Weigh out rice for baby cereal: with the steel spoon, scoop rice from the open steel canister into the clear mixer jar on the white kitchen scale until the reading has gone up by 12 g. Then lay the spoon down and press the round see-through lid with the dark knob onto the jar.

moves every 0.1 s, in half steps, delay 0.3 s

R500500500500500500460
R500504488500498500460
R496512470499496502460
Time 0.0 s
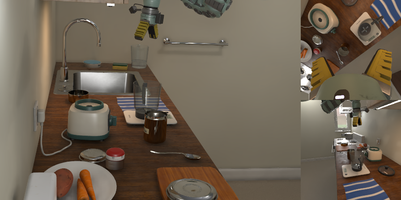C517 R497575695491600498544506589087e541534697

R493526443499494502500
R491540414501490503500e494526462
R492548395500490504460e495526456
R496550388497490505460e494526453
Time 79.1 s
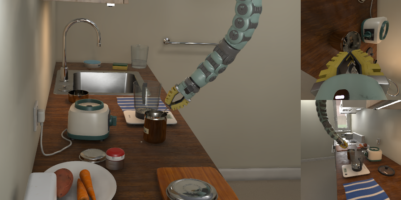C517 R522630661429570504430429502000e579560644

R527486501501500519500
R518490501499500511500
R507492499500500504500
R504492497501500503500
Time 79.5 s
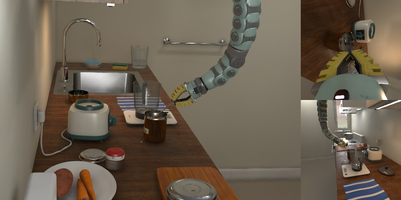C517 R528626660417555504445416501000e582560643

R506486497500500509500
R513482498500500516500
R518476501500500521500
R519470499500500525500
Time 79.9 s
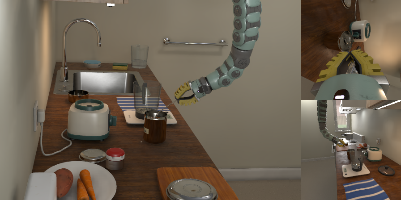C517 R531624661414550504450414501000e584560643

R523464499500500525500
R522458501501500523500
R525452500502500522500
R525448505502500522500
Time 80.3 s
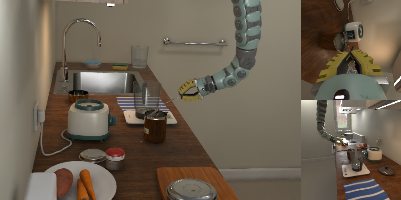C517 R534619660408538504462408501000e587560645

R522450517500500521500
R519460536499502513500
R508474567500504504500
R503486589499504497500
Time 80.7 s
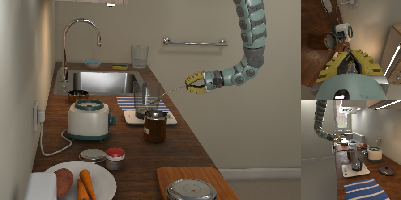C517 R540609661403523505477403500000e592558644

R500490603500504496500
R498490602499504493500
R493490602500504491500
R488492599499506490500
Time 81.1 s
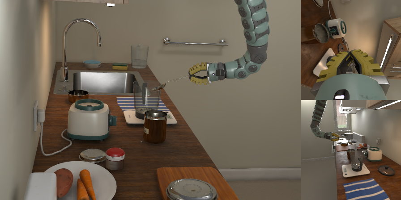C517 R542603673402519506481402501000e595557650

R487492601500508488500
R486494595499506486500
R476498580498504478500
R464506560498504467500
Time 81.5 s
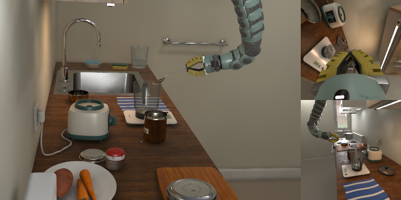C517 R541601695403524509476403502000e593556664

R451514534495502456500e491476520
R441520515494502449500
R442518506496502450500
R450512507498502455500
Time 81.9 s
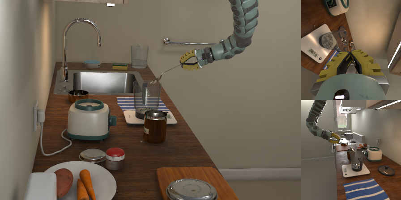C517 R536601712409541511460409504000e589553675

R452508508497500457500
R450512507496498454500e428468551
R448516507494500453500
R460516510496502461500
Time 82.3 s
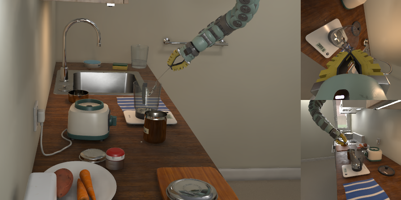C517 R523605714429570510430429508000e584546683

R475512507498502471500
R488508500
hold
hold
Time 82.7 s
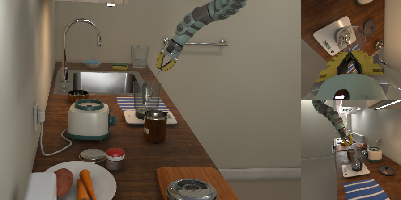C517 R513608716455589507412454509000e567541691

R498498499500500500500
hold
hold
hold
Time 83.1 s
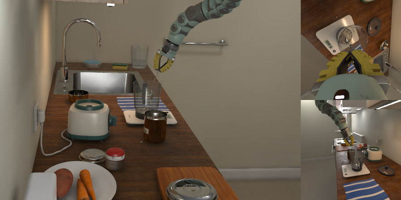C517 R512609716461592506409460510000e563541692

hold
hold
R510496499501500507500
R520490497502500517500
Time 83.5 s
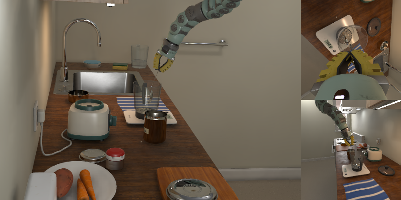C517 R512609716461592507409460510000e562541692

R537486495503500531500
R546484491504500546500
R552482490504502550500
R552482493505502549500
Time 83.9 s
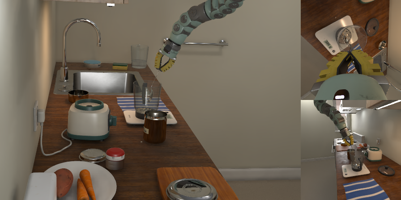C517 R513608715456589507411455510000e567541691

R547472490506500551500
R549456491507500557500
R549450477507498552500
R541464438505496535500
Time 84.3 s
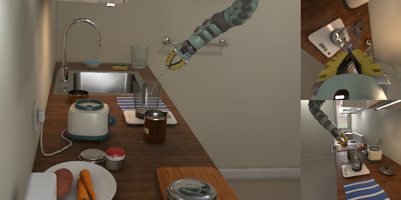C517 R524604714429570509431428509000e585546682

R529484399502494517500e545498420
R523502373500492504500
R517518367500490500500
R507542373500492500500
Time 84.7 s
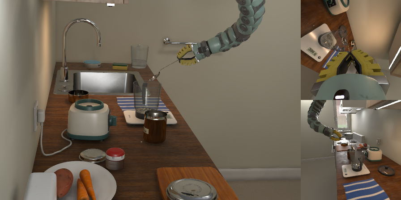C517 R534595708410541512459409504000e594550669

R500562381500494500500
R498570384498494499500
R495570399498494492500
R486566435499494477500
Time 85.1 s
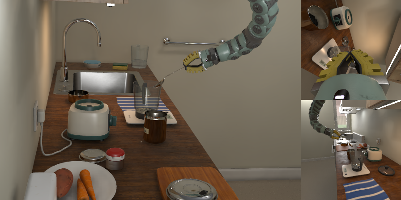C517 R538599681408539508461408502000e600550649

R481562469498494462500
R483556490499498453500
R485540498499500453500
R489522503502502464500e499496518
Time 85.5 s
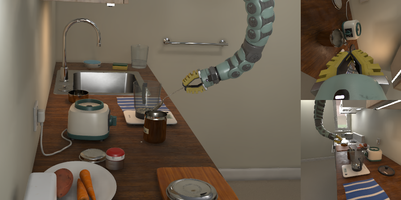C517 R536614661411545505455411501000e594555639

R488508505502500476500e495496513
R489504499499500481500
R487504499499502481500
R488510498499502477500
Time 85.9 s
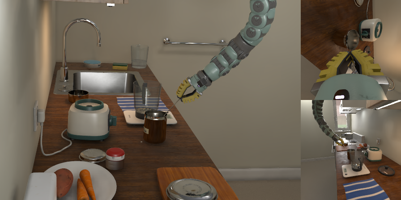C517 R532623660429570504430429501000e592555642

R487516499498500471500
R486520501500498468500
R486518501499498477500
R489516499499500493500
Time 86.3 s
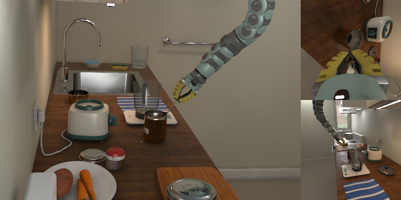C517 R529625659440580504420440502000e586555639

R495514497501500510500
R497510494502498522500
R499510497501498523500
R501510503500500516500
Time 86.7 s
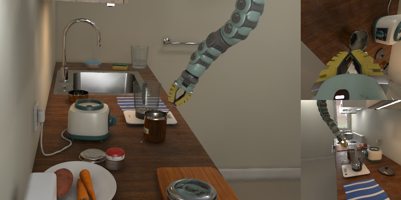C517 R526629660453588503412453503000e574555635

R500508504500500512500e513508526
R499508502499502513500e504506514
R496510503500502512500e493508508
R490508506500500512500
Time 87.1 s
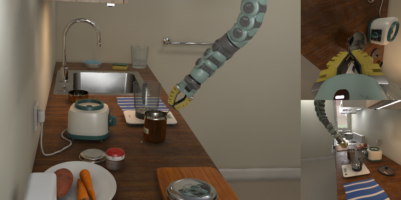C517 R525631659441581503419441501000e581558643

R482502508501500510500
R485498506
R491492504500500504500
R495486502500500509500
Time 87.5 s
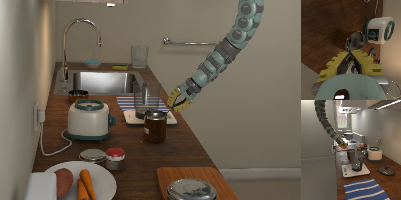C517 R524632660434575504425434502000e580559645

R501482498500500516500
R508482498499500522500
R517478498500500525500
R525474500501500523500
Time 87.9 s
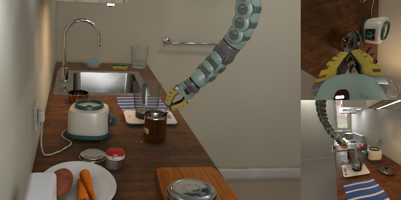C517 R522631661430572504428430502000e579560645

R527476497500500516500
R520482497
R512486500
R503488499
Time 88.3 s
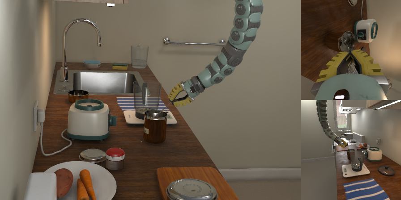C517 R526626661420560504440420502000e582559642

R505490498501500507500
R515492497501500519500
R522490498500500528500
R522484501499500530500
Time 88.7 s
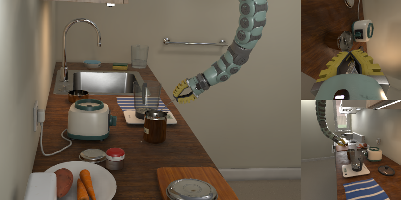C517 R529623660418557504443418501000e586558640

R523478499499500530500
R524466502501500526500
R524456502501500523500
R525450500501500523500
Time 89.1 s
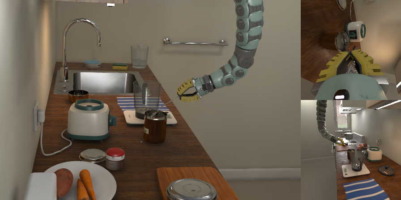C517 R533621660410543504457410501000e587559643

R525448505501500523500
R521452516501500519500
R516464537500502512500
R507476568498504503500
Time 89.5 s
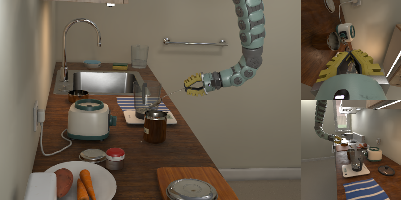C517 R539612660404526505474404501000e591559645

R503486593499504497500
R500490603500504496500
R498490602499504493500
R493490602499504490500
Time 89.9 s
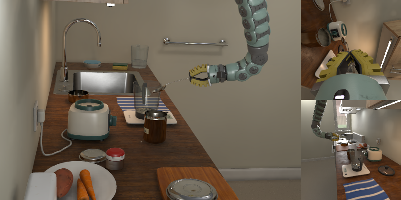C517 R542604668402518506482402501000e595557648

R488490599499506490500
R485492600500506488500
R485496592500506484500
R474498579499504477500
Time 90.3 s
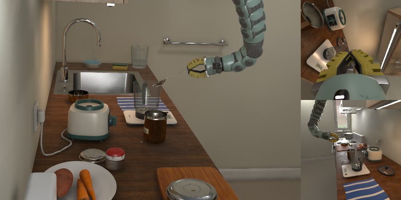C517 R542601690403523508477403502000e594556661

R464506556495504468500
R451514530494502458500
R444520514495502451500
R443518507498502451500
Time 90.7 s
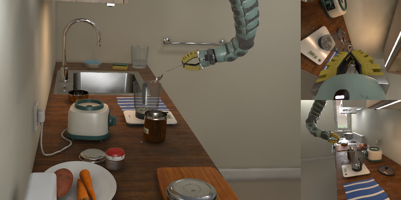C517 R538600710407535511465406503000e590553674

R449514506497500452500
R450512507496500454500e450468552
R448514507495500451500
R448516507497500452500
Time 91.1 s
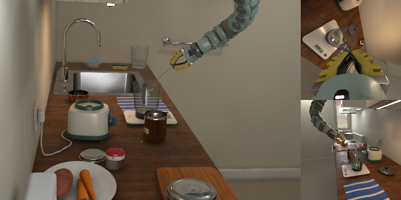C517 R526604714424564510436423508000e586549679

R458514509498502462500
R476512505497502473500
R492506502
hold
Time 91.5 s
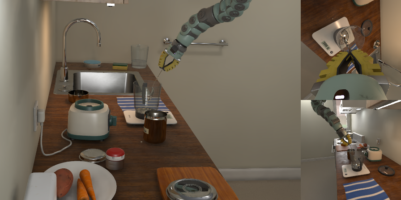C517 R515607715450586507414450509000e571543690

R503502499
hold
hold
hold
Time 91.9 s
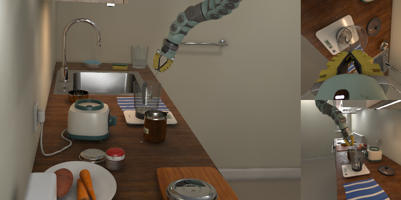C517 R511609716461592507409461510000e562542691

R509494500501500507500
R520488497501500514500
R533482494502500529500
R542476491503500543500
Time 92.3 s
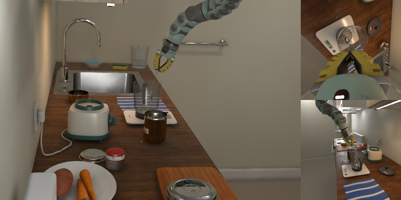C517 R511609716461592507409460510000e562542691

R552480493505502549500
R546480491505502549500
R551472492506502551500
R553460491506500554500
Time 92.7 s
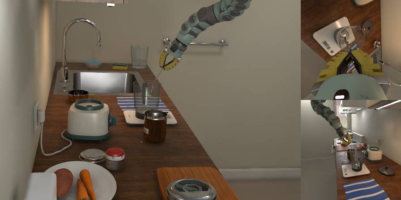C517 R518605715444583508418444509000e577543688

R550458473506498547500
R539468451505496535500e539506446
R530484418503494523500
R524498392501494510500
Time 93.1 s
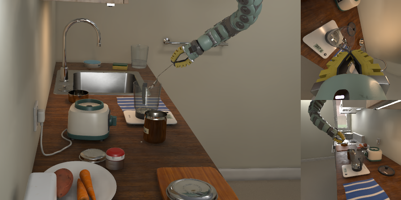C517 R529599713418556511444417507000e590549675

R519504380500492504500
R524510380499490502500
R525512386498488499500
R529516388499488497500
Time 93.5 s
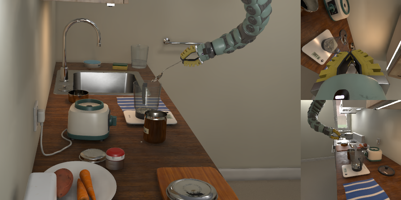C517 R537595698409541510459409503000e598549660

R530518389499488497500
R530518389499488497500e522484441
R524520392498488495500e522486448
R518524398500488491500
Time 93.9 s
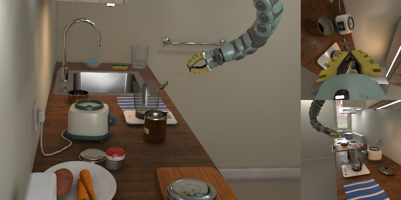C517 R542597673409541504459409501000e603547643

R510530405500488488500
R502536411499490486500
R496538417500490484500
R496536422500490484500
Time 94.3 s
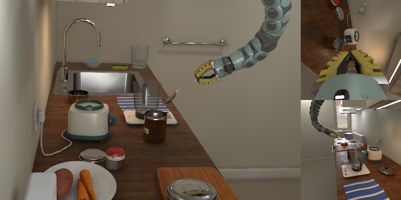C517 R547602650411545497455411497000e607544631

R498528439501492487500
R497518460500496491500
R497508480498498495500
hold
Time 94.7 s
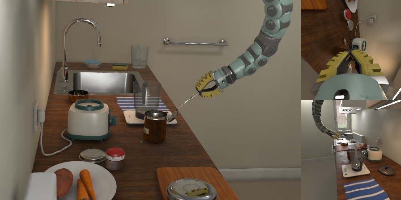C517 R547610632416554491446416494000e603545621

R500500500
hold
hold
hold
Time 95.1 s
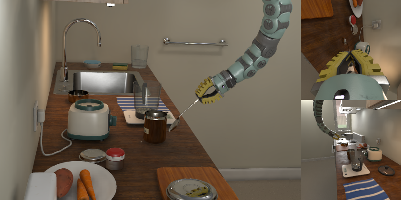C517 R546613626419558489443418493000e602545618

hold
R500508500
R500518500e499518502
R499528502e500530500
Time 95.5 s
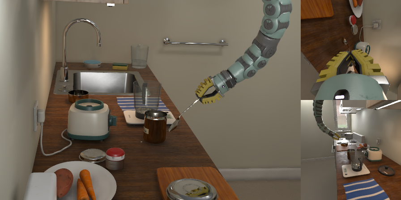C517 R546613626419558489443418493000e602545618

R500538500e500540500
R500548500e496546503
R500550500e495548504
R500542500e500542500
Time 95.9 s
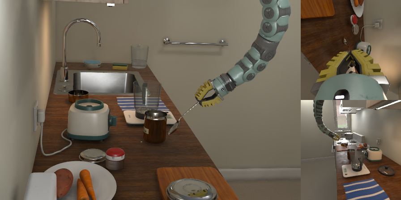C517 R546617626419558489443419493000e601548618

R501540498e501540498
R503542499e500542500
R500540500e500540500
R501540498e500540500
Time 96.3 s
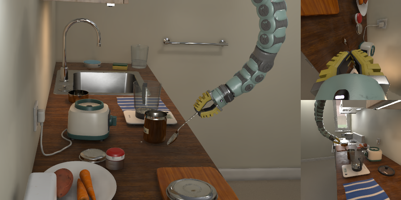C517 R546627626419558489443418493000e601558619

R501538498e503540499
R500540500e503540499
R500542500e500542500
R500542500e499542502
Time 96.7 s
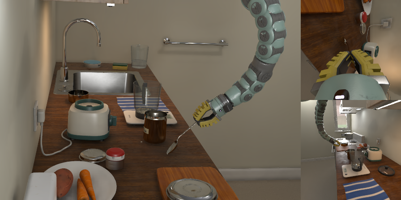C517 R546636626419558489443418493000e600567619

R500538500e500538500
R500538500e500538500
R500538500e501538498
R500540500e501540498
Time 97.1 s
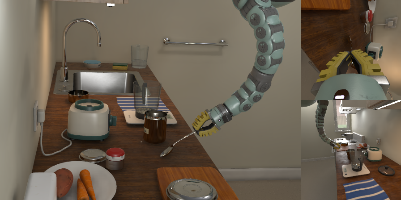C517 R546644626419558489443418493000e601576619

R500542500e501542498
R500542500e500542500
R500538500e501540498
R500532500e505534496
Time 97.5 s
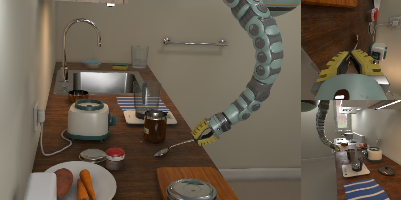C517 R546653626419558489443418493000e601584619

R500522500e506524494
hold
hold
hold
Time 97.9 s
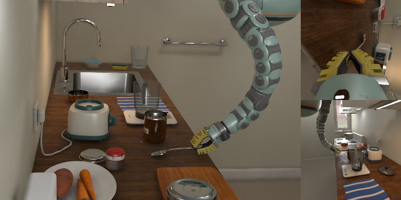C517 R546661626419557489443418493000e601593618

hold
hold
hold
R500502500501500498510
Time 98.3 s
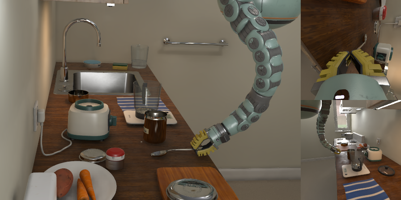C517 R547662626419557489443418493001e602594618

R500502500501500498503
hold
hold
hold
hold
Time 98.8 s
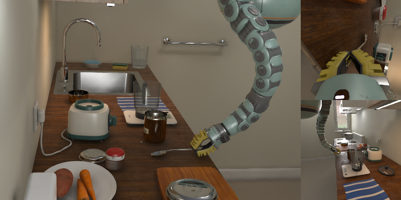C517 R546662626419557489443418493001e602594618

hold
hold
R504500500
R511500501
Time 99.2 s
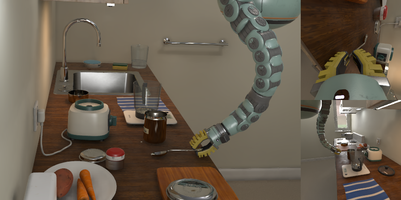C517 R546662626419558489443418492010e602594618

R521498503
R529498505
R534498505
R529498505
